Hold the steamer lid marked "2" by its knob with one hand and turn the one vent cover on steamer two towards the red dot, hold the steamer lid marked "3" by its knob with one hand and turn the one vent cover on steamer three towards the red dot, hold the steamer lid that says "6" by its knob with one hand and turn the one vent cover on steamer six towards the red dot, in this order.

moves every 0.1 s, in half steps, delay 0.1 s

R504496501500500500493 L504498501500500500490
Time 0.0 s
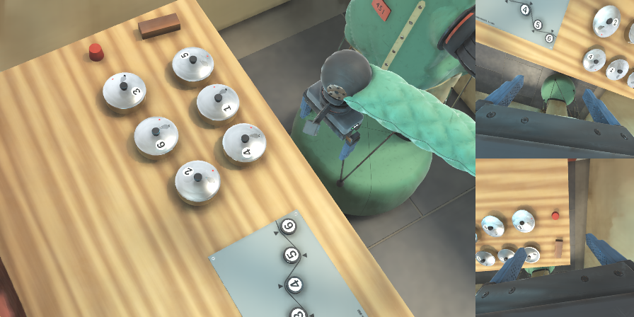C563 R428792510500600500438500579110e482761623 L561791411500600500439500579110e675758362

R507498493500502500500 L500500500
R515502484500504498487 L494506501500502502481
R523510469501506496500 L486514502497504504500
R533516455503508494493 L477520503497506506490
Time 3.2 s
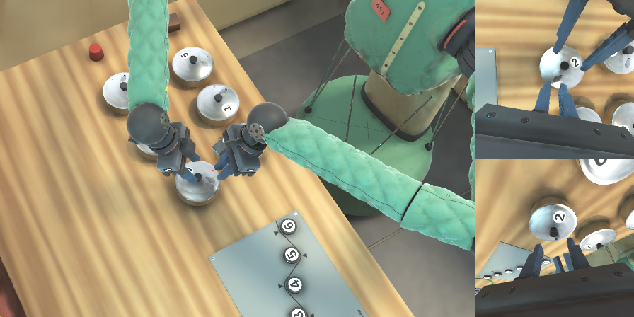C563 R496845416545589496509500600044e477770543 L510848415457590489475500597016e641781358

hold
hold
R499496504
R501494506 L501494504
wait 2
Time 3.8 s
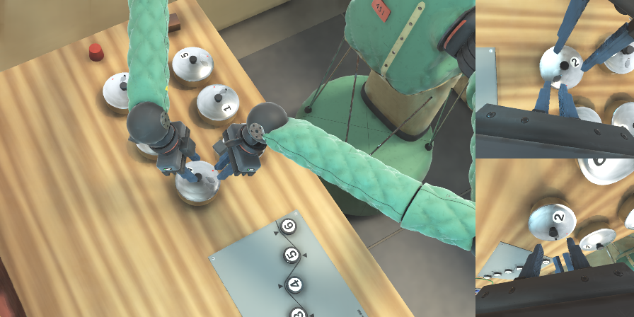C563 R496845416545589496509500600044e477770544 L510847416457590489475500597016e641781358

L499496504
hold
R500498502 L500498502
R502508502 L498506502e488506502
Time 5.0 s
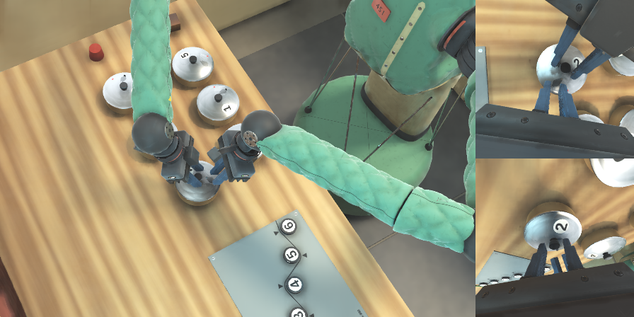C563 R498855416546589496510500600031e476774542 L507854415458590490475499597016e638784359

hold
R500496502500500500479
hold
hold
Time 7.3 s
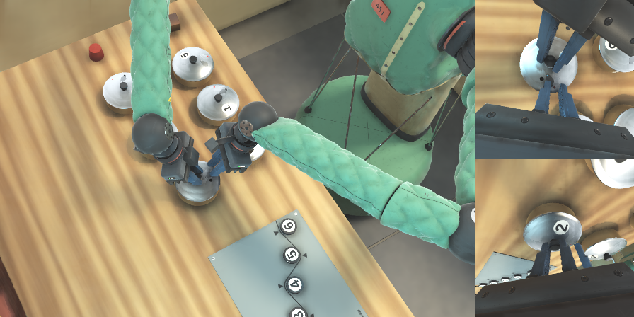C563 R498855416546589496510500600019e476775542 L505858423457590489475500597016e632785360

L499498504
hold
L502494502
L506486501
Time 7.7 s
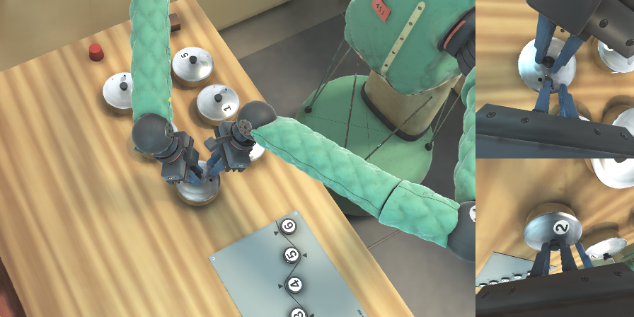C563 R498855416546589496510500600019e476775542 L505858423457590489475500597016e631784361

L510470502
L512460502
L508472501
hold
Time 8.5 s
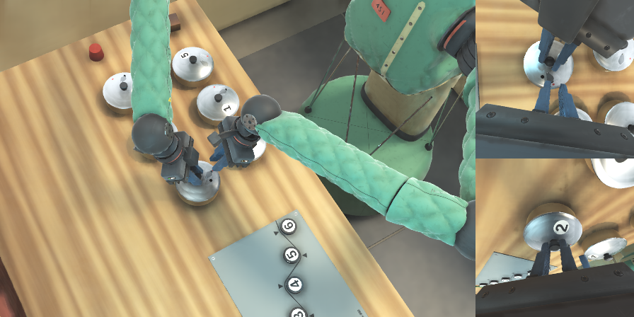C563 R498855416546589496510500600019e476775542 L507852423457590489475500597016e634782360

hold
hold
L502496502
R499488504 L502490502
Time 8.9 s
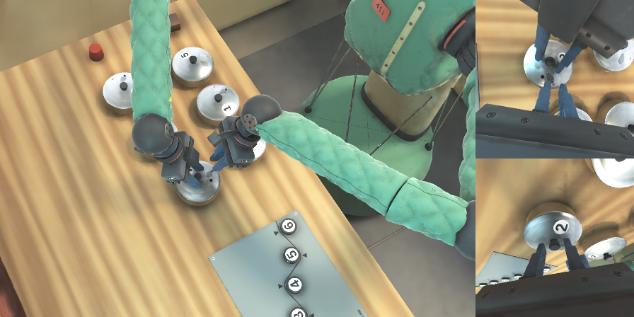C563 R498855416546589496510499600034e476775541 L507852423457590489475500597016e634782360

R497478504 L502480502
R493464507500502500500 L501466506
R487454516500506502497 L498456512500502502504
R477452533500512502500e498482526 L486452524499508504500
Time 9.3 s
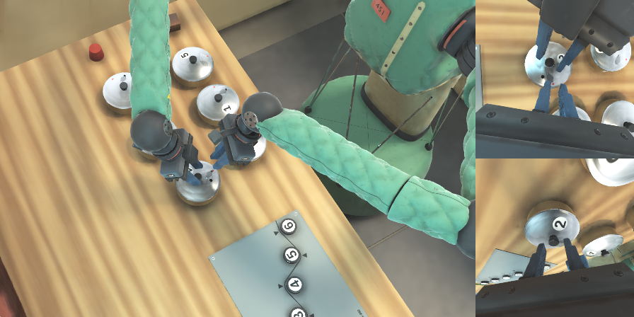C563 R497851416546589496510499599034e476773543 L507848423457590489475500597016e635780361

R466454551500518502500e495478548 L472454538499512506509
R451460569502526502500e489482571 L453462553499514506500e448490522
R445470582502528502495e489488583 L441470566499516508513e435496526
R442478588502528502500e490490588 L435480569501518508500e431506528
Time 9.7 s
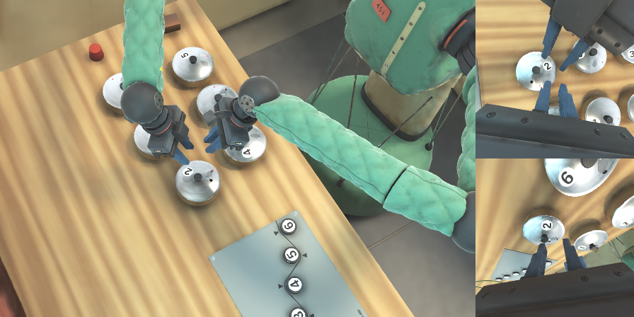C563 R489842426543590490524499597031e475766556 L501839431453588492483500599016e629776363

R444484588501528504497e493494586 L437488565501516508505e431512528
R444488586501530504500e495496584 L437490565500516510500e429516529
R444492588501530504497e497500583 L437494565500518510504e430520532
R444494586501528504500e500504579 L435498565500518510500
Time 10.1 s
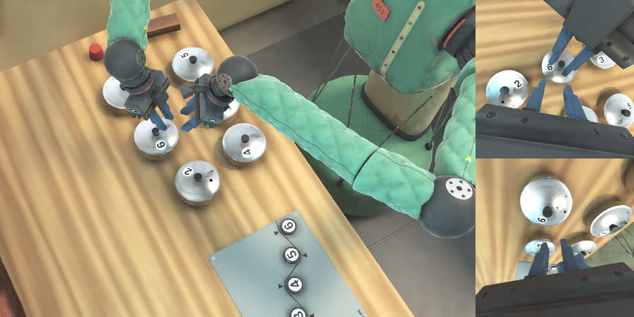C563 R476839445537591482545500589023e474762579 L486836445447585499496499600034e615776370

R444496588501528504497e502508579 L435502565501516508504
R446500587501528504500e500524579 L438502563501516508500
R446502589503530505500e497542583 L436506563500518510500
R446506585504528503500e501538573 L438510559500518510500
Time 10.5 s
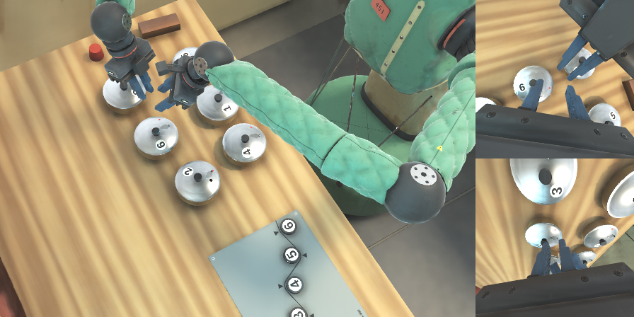C563 R463839465530592474564501577017e475763601 L471837460443582506509499600042e601778378

R449510581502528502500e501540569 L440512558500516510500
R454512572501524504500e499550561 L447514553501514508500
R460518565501522504500e501542549 L454516546501512508503
R470520548502518502500 L465518531501510506500
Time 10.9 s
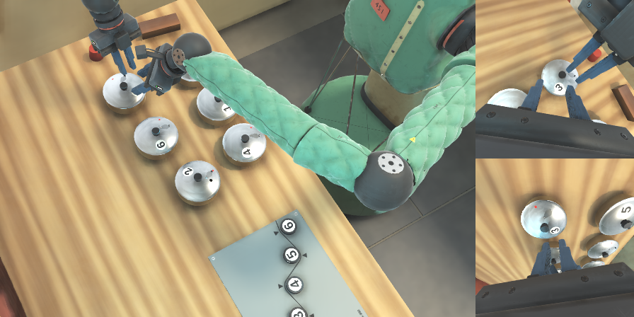C563 R451842483522593470578501562017e477772620 L457840473439578514522500598042e588784385

R481520533502514502500 L476520523501508504500
R491518519502510502500 L486516512499506504500
R499514508500506502500 L493510507499504504500
R502506502 L500504502
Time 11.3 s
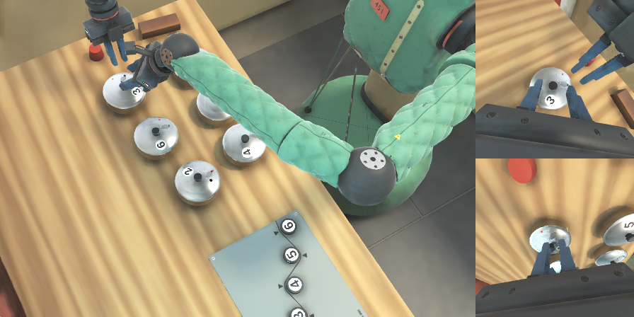C563 R446847491517593469585502553017e478776627 L451845478437576518528501596045e583788389

hold
R502496500 L504498501
hold
hold
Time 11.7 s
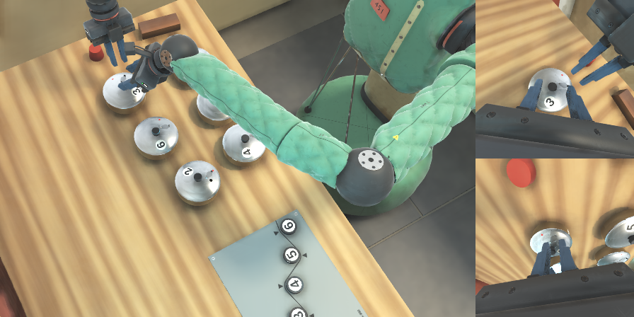C563 R446848492516593468585503552017e478776628 L450846478437575518528501596045e583789389

L502496500
R504498499 L502496498
R507496495 L505494497
hold
L504496499
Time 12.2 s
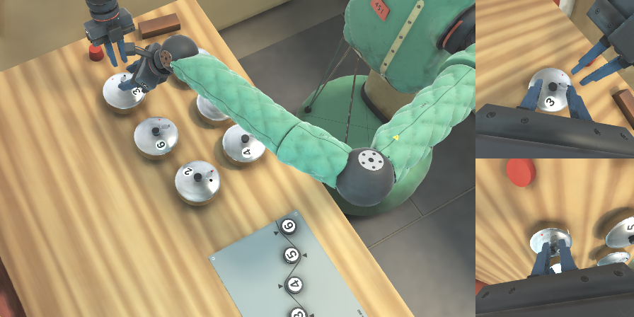C563 R446848491517593468585503552017e478776627 L450846478437575518528501596045e583789389

hold
hold
R504506499 L500506502
R507514497 L496518501500500500495
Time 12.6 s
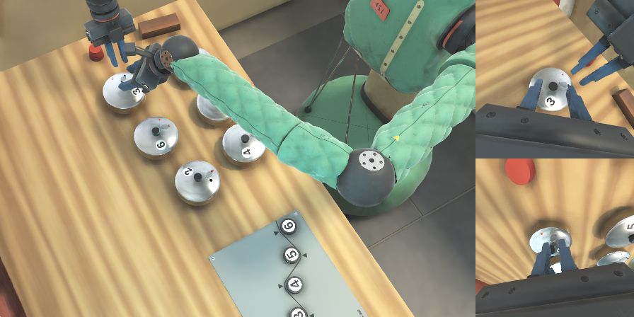C563 R446848491516593468585503552017e478776627 L450846478437575518528501596045e583789389

R507518495 L493524503
R505520495 L491526503502500500491
R505516495 L493522503
R505512497 L496518501500500500486
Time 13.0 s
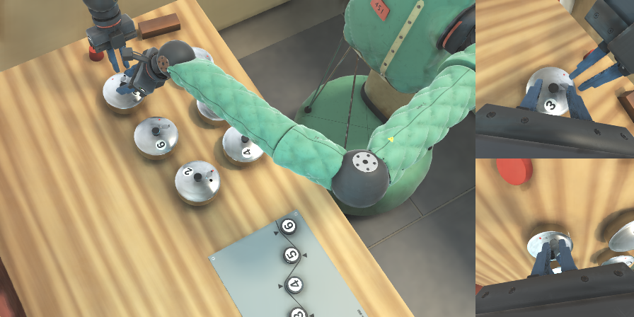C563 R447853490517593468585503552017e477778626 L448852479437575519528500596045e581792390

R504508499 L498510502
R504504499 L500504502
hold
L502498500
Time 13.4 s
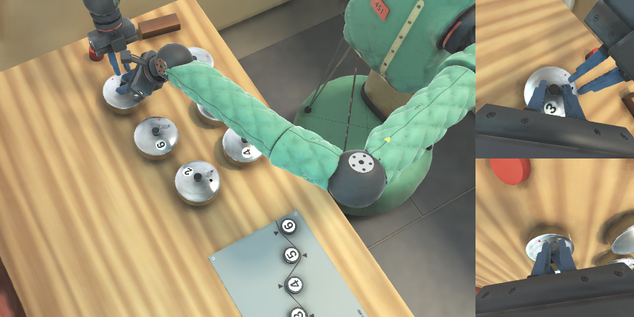C563 R447855489517593468585503552017e477779626 L447854479437576519528500596031e580794390

R502496500 L502498500500500500479
hold
L504496501
hold
hold
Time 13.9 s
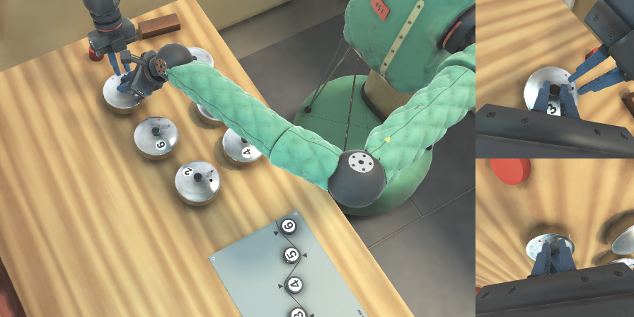C563 R447855489517593468585503552017e477779626 L447855479437576519528500596019e580795391

hold
hold
hold
R502496502
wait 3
R507504497502502500500
R507512495
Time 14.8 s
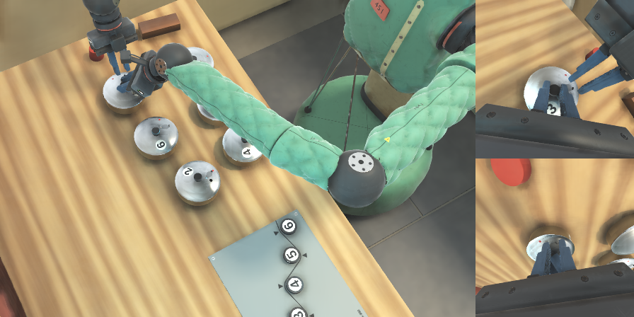C563 R447855490517593468585503552017e477779626 L447855479437576519528500596019e580794391

R505510495
R501504496
R496500497
R492498499
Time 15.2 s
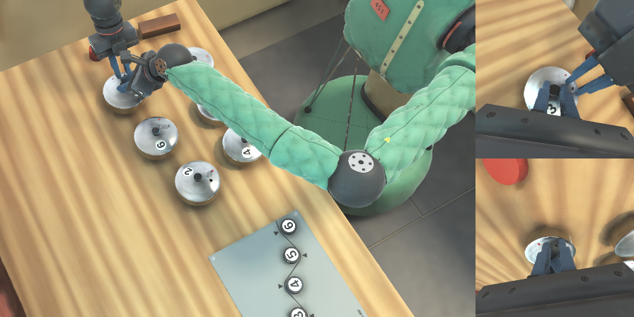C563 R447858489516594469586502551017e476779625 L447855479437576519528500596019e580794391

R488498500
R486498502
R486498500
R486498496
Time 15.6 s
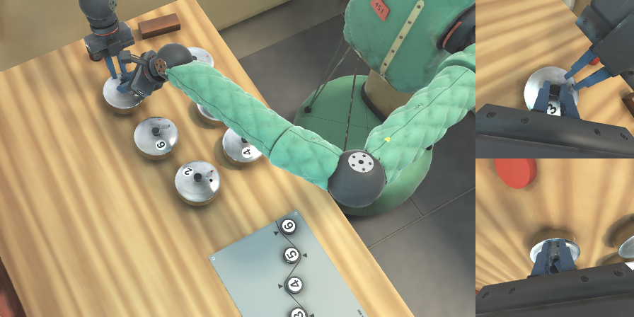C563 R444858489516594469586502551017e476780624 L447855479437576518528500596019e580794391

R487498492
R489496492
R491494493
R495494493
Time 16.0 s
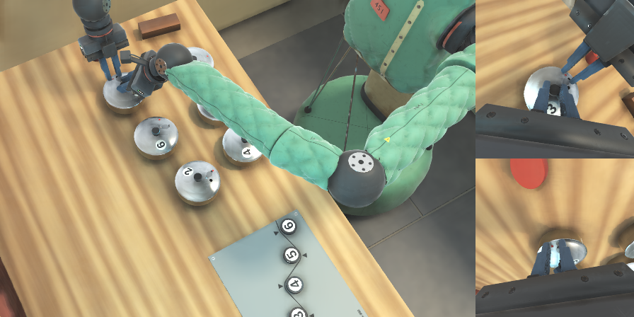C563 R441858488516594469586502551017e475780622 L447855479437576519528500596019e580794391

R499496494
R501496496
hold
hold
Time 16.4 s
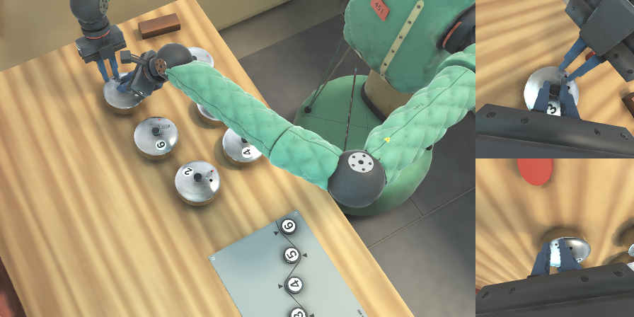C563 R440858486516594469586502551017e474780620 L447855479437576518528500596019e580794391

R504492503
R503484505
R503470507
R503460507
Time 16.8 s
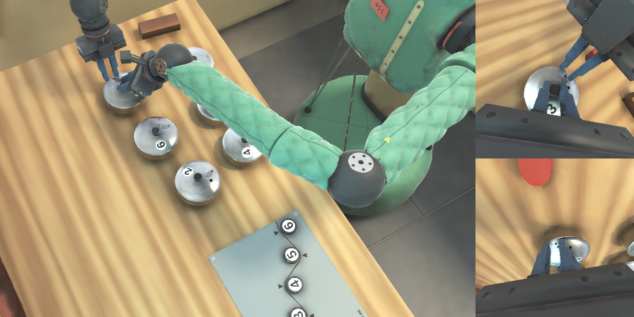C563 R440857487516594469586502551017e475780621 L447855479437576519528500596019e580794391

R503470505
R502488502
hold
hold
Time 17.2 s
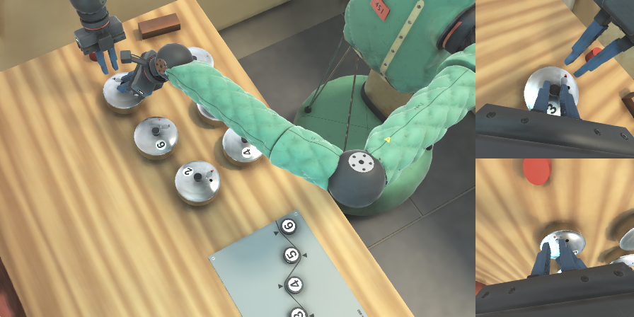C563 R440852488516594469586502551017e475779622 L447855479437576519528500596019e580794391

R504496501
hold
hold
R504496501 L502496498
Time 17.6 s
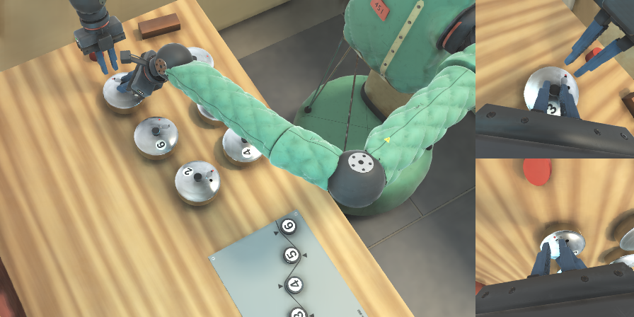C563 R440852488516594469586502551017e475779623 L447855479437576519528500596019e580794391

hold
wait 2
L504496501500500500515
hold
hold
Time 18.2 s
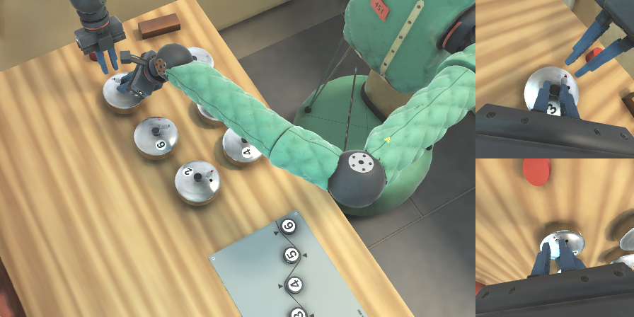C563 R440852488516594469586502551017e475779623 L447855479437576519528500596019e580794391

hold
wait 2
R502494500
R502490500 L504492499
R502482500 L504486499
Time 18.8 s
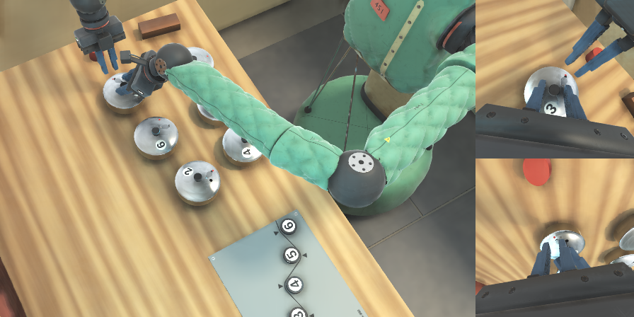C563 R440851488516594469586502551017e475779623 L447855479437576519528500596034e580794391

R504476501 L506480499
R504468501500494500503 L508474499500496500497
R504462499500484498500e495494479 L509470497502486498500
R508458489498476498505e493492469 L513466494503478494500
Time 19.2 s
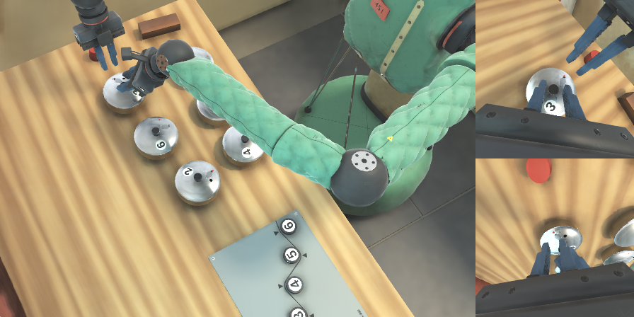C563 R440846488518593469584502554020e476778623 L448850479437576517526500597031e581792390

R515458480498470498500 L518462491501474494500
R523462469500466498504 L522462487501470494496
R527468460500464498500 L529466482501468492500
R531476454501462496503 L534470479501468492500
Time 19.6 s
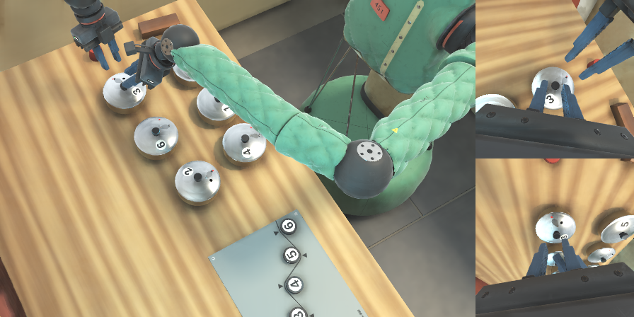C563 R443838483526593474569501572027e475776617 L452843476438579505505497600027e581785391

R534484453501462496500e482500422 L538476476501468492500
R532488450501464496504e484500421 L539482474501468492496
R534488451499464496500e486504423 L539486474501468492500
R534496453498464498504e486510421 L539492472501468492497
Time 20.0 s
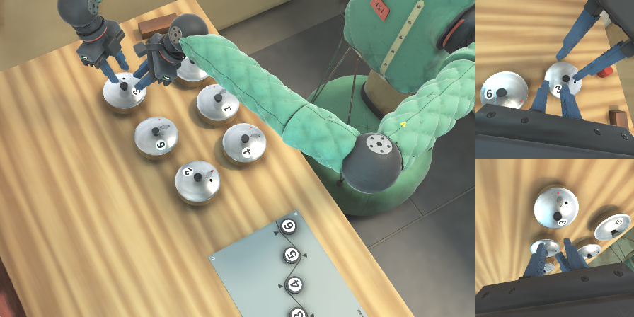C563 R450836473535592483546499589034e472774603 L459839471444582492481497598023e584778391

R534498451498462498500e488510419 L541494472501466492500
R534498451501462496503 L539498472501468492500
R536502451501462496500 L539500472499468492500
R536506453500464498503 L539504472501468492496e499492504
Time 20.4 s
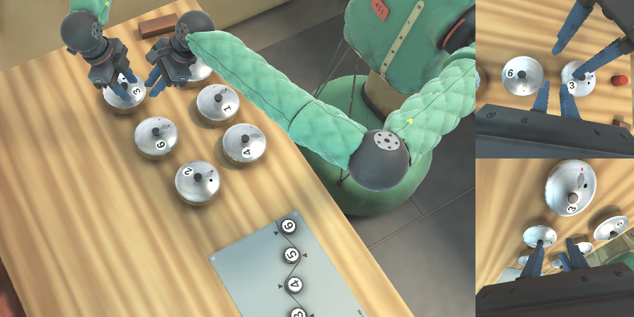C563 R457836462541591494518499598041e470774589 L468839465452585480457497590020e586774391

R533508455498464498500 L537506473501468492500
R533508457499464496500 L537510473501468492500
R530514460501466496500e500518421 L532514477501470492500
R528516464500470498500 L526518478501474494500
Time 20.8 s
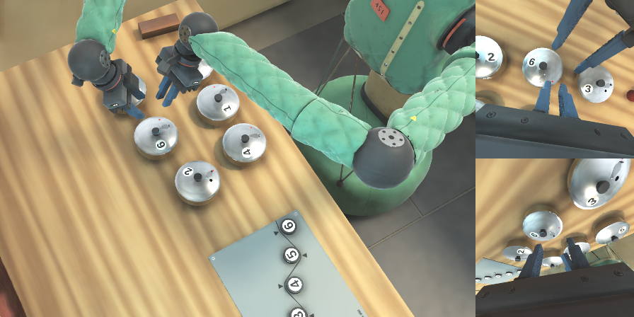C563 R463838452544590505490499600044e470777574 L475841459463588470436500577016e587771391

R525518471500474498500 L519518483501478494500
R519520481500478498500 L514518488501480494500
R514518488500482500500 L507516493501484496500
R511512494498488500500 L505512497500490498500
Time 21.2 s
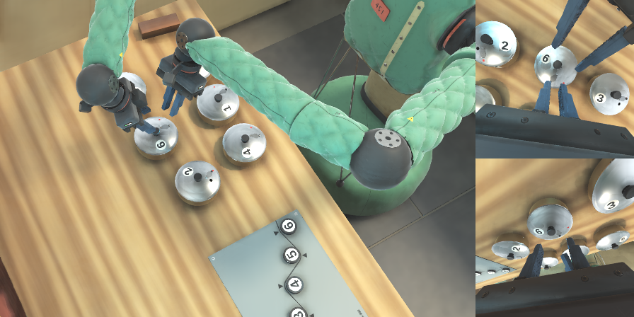C563 R468844446543589514470499595044e470779562 L478847455473590465424502564016e586772392

R509508497500492500500 L504506499500494498500
R504504499500496500500 L504502499500496500500
R504500499500498500500 L502500498500498500500
hold
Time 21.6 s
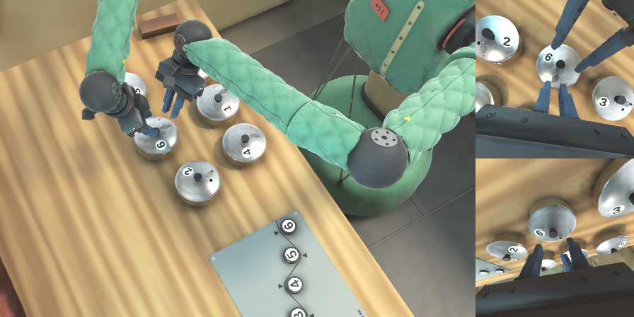C563 R469846445543589516466500594044e470781561 L479848455475590464421503562016e585773392

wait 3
R502496500
R500496500
hold
hold
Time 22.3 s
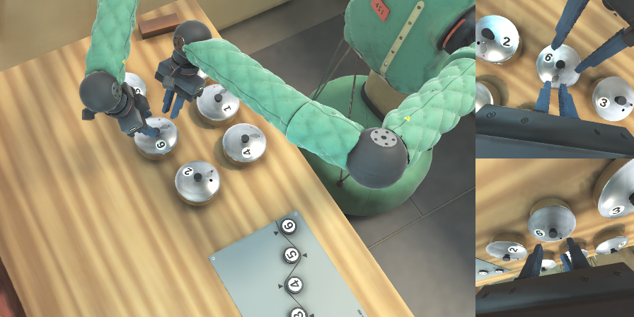C563 R468846446543589516466500594044e470781561 L479848455475590464421503562016e585773392

hold
R508508501 L505504497
R512520502500500500496 L505512495
R512528502e498518488 L501516494500498502500
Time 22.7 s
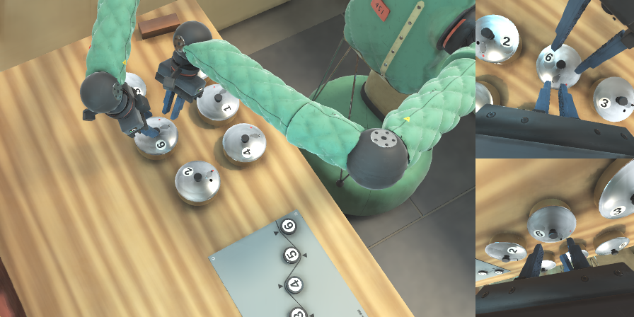C563 R469847446543589516466500594044e470781561 L479849454475590464421503562016e585773392

R512528502500500502492 L501518494
R512524502 L501516496
R510520502500500500495 L501512496
R506512501 L502506498498500500500
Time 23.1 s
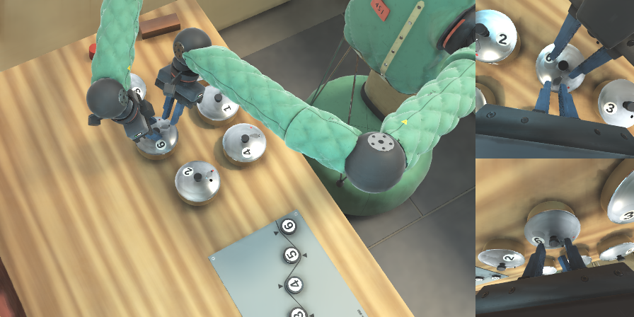C563 R471853446542589516466500594031e469783561 L478853453475590464421502561016e585776391

R504506501 L502502498
R504500501
R504498501
R504496501500500500479
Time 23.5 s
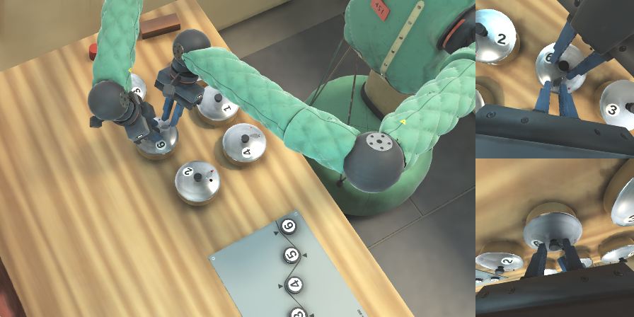C563 R471855446543589516466500594031e469784561 L478854453475590463421503561016e584776392

L502498500
hold
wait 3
L502504498502500500500
L501512496
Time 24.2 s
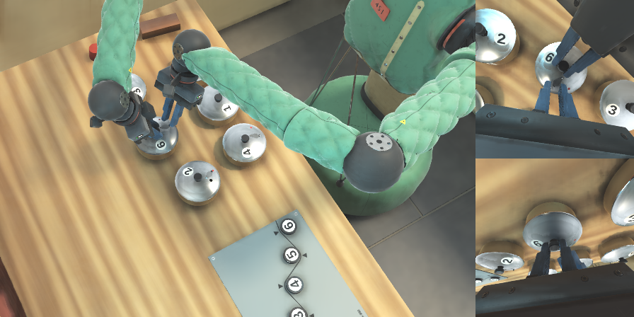C563 R472855446543589516466500594019e469784561 L478855453475590463421503561016e584776392

L501512496
L498506500
L497502506
L496500512
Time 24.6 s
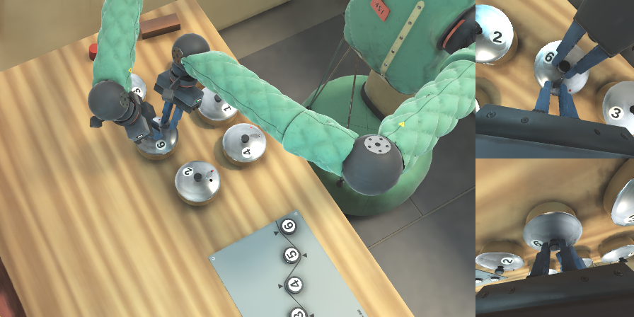C563 R472855446543589516466500594019e469784562 L477857453475590464421503561016e583778392

L496498514
L494496515
L492496513
L490498511
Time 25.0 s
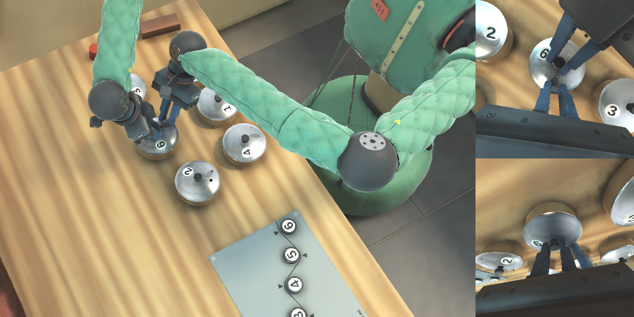C563 R472855446543589516466500594019e469784561 L476858456475590464421503561016e581779394

L489498508
L487496506
L489496504
L493496503
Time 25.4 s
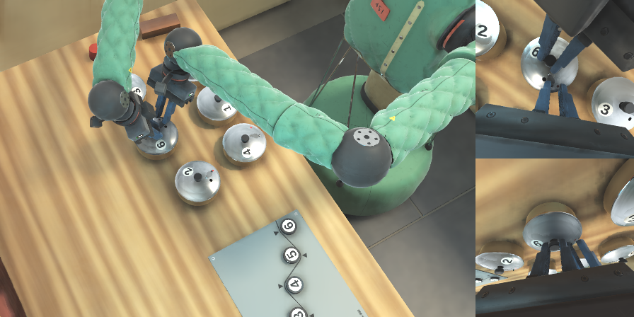C563 R471855446543589516466500594019e469784561 L473858457476590464421503561016e579779396

L496496499
L498496498
L500496500
L502496500
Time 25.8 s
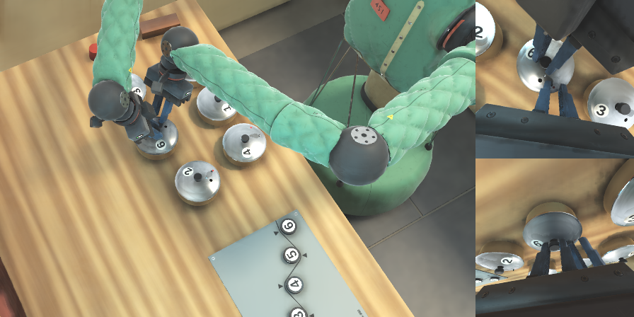C563 R472855446543589516466500594019e469784561 L471858457475590464421503561016e578779396

L504492501
L506486499
L510470502
L511460506
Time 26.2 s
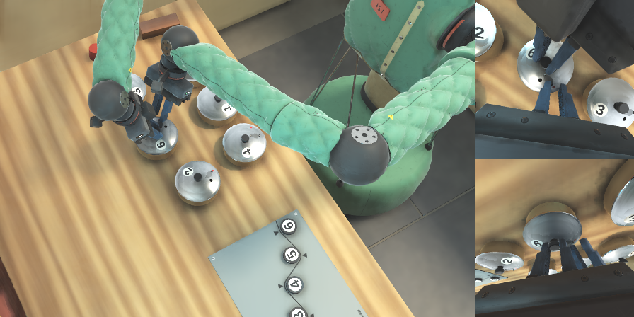C563 R472855446543589516466500594019e469784561 L472857457475590464421503561016e579779396

L507470505
L504490503
hold
hold
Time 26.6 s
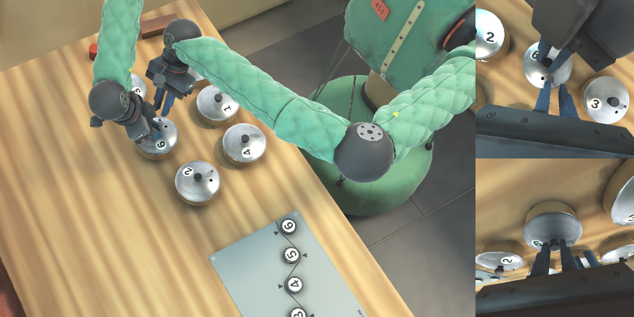C563 R472855446543589516466500594019e469784561 L473851458475590464421503561016e580776396

R502496500500500502515
L504496501
hold
hold
